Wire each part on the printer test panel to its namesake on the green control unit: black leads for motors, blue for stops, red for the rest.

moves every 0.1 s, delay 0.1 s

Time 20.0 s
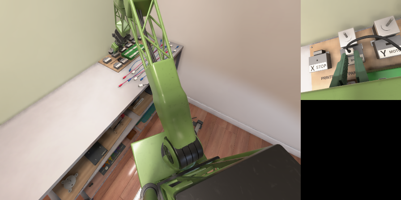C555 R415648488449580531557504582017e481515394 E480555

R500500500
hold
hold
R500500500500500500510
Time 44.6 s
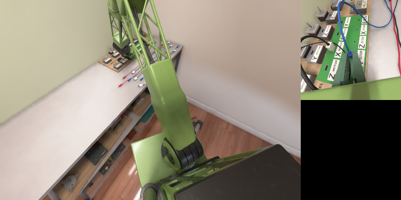C555 R459646490520562576597500474011e476510387 E480555

R500503500
R500502500
R500502501499499500500
hold
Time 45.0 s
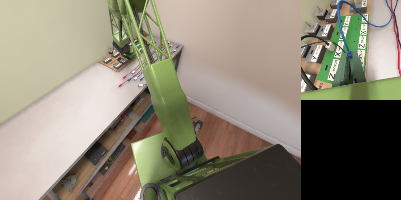C555 R459646490519564574597500475011e477510386 E480555

hold
R500502500500500500510
hold
hold
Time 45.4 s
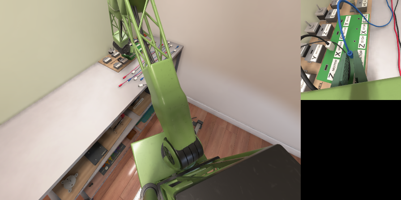C555 R459647490519564574597500475019e477510386 E480555

hold
R500498499
R498491493
R496484486
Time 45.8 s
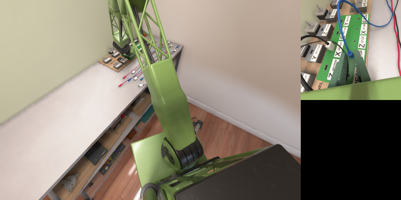C555 R459646489519564574597500475021e477510386 E480555

R497483487499496496500
R499486493498493492500
R501484497497490489500
R502480498497488486500
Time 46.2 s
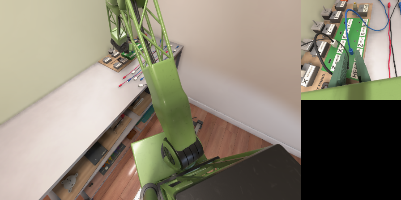C555 R458639485519564574598492482021e478504380 E480555

R508480502497488486500
R513483508497488486500
R517487512497488486500
R517492515497488486500
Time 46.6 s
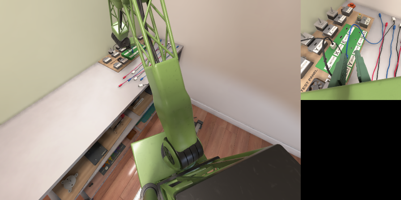C555 R462630487519564575595470502021e482499376 E480555

R518494517497488486500
R518495517497488486500
R519496517497488486500
R519497517497488486500
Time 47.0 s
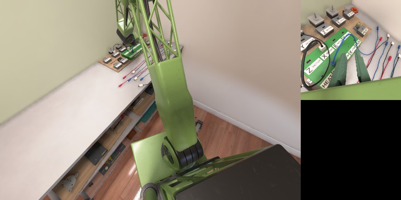C555 R470628494518563575585451521021e488499379 E480555

R518498517498488485500
R518498517498488485500
R518498517497488486500
R519499517497488486500
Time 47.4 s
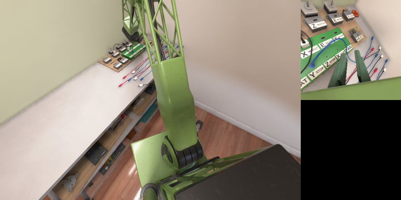C555 R477627501518562576569437535021e493500382 E480555

R518499517497488486500
R518499517498488486500
R518499517498488486500
R518500517497488485500
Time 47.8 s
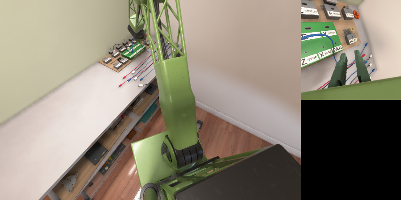C555 R486627509518562577543425551021e498502386 E480555

R518500517497488485500
R518500517498488486500
R519500518498488486500
R518500517497488486500
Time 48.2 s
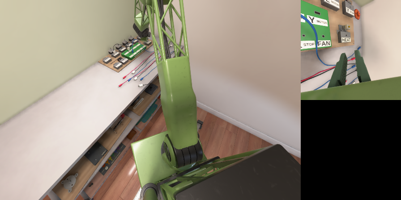C555 R494626517517561577515421559021e503504390 E480555

R518501517497489485500
R518500518498489485500
R518501517498488486500
R519502517498488486500
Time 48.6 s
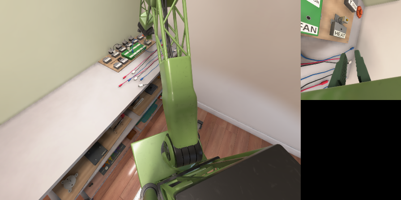C555 R502627524517561578486424563021e508507394 E480555

R518502517498488485500
R518503518497489485500
R518502517498489485500
R517504517498488486500
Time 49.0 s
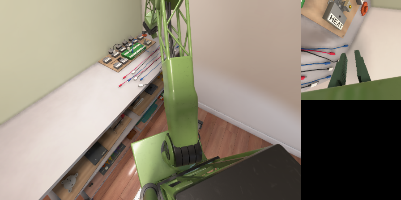C555 R511628532517560578458432561021e513510399 E480555

R518504517498488486500
R518505517498489485500
R517506517498489485500
R517508517497489485500
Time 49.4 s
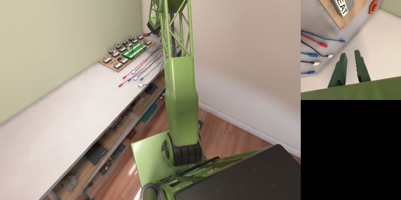C555 R517629539516559579437445554021e518514404 E480555

R516511515497489485500
R514514514498489485500
R512518511498489485500
R508521508498488485500
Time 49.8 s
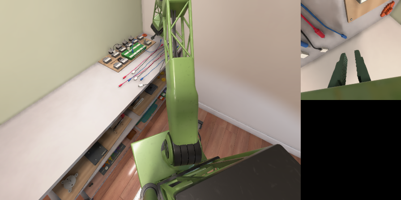C555 R525635546517559579416466542021e522520409 E480555

R504520505498488485500
R503520502498489486500
R501517501498490486500
R500512500498491487500
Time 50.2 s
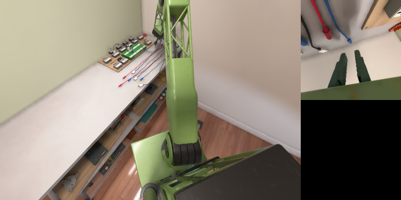C555 R527644548516558580405488527021e524526414 E480555

R499508500498493491500
R500506500499496495500
hold
hold
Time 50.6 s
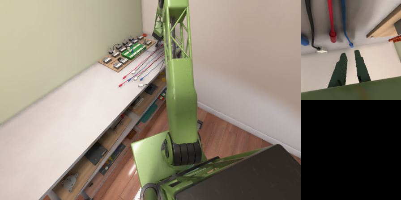C555 R527648548515558580402500519021e524529416 E480555

hold
hold
R501503508
R502506516
